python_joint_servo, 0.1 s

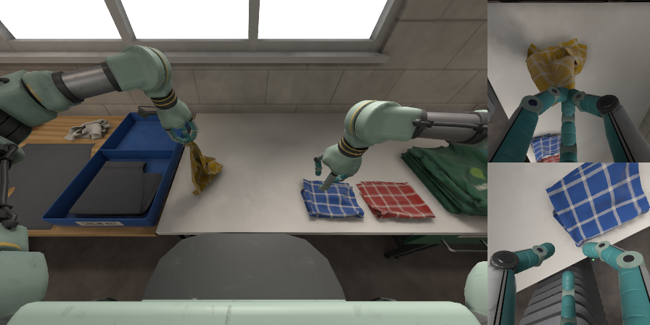R joints 106 57 -108 127 118 -95 -110, 409 -265 998, 8 0 -100, -88 -46 -7, 42, tips 0 -29 147, 25 14 146, -25 14 147. L joints 101 42 -91 105 123 -103 -57, 531 189 1069, 20 -7 -98, 87 47 14, 0, tips 0 5 145, 6 -3 147, -6 -4 146. Torso joints 399. Base. Head 0 49. Camera 104 -1 1431, 66 0 -75, 0 -100 0
right.servo_j([1.854, 1.002, -1.890, 2.225, 2.060, -1.658, -1.917])
right.gripper.move(0.042)
right.move_thumb(0.000, -0.029, 0.147)
right.move_index(0.025, 0.014, 0.146)
right.move_middle(-0.025, 0.014, 0.147)
left.servo_j([1.761, 0.734, -1.586, 1.827, 2.148, -1.795, -0.998])
left.gripper.move(0.000)
left.move_thumb(0.000, 0.005, 0.145)
left.move_index(0.006, -0.003, 0.147)
left.move_middle(-0.006, -0.004, 0.146)
torso.move(0.399)
base.move(0.000, 0.000, 0.000)
head.move(0.000, 0.849)

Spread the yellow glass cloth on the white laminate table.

right.move_middle(-0.025, 0.015, 0.147)
left.servo_j([1.825, 0.716, -1.569, 1.811, 2.177, -1.816, -0.984])
left.gripper.move(0.026)
left.move_thumb(0.000, -0.015, 0.133)
left.move_index(-0.022, 0.012, 0.124)
left.move_middle(0.019, 0.011, 0.125)
